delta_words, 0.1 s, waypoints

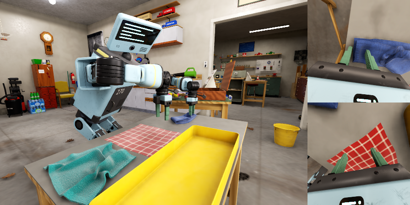R 41 220 775, -1 100 0, 54 0 -84, 70. L 281 287 1074, -5 100 -9, -57 -10 -81, 39. Base. Camera 302, 0 18 98, 100 2 0

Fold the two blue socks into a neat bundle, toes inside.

R right 0 ccw 1 L down 4 cw 1 B501500500
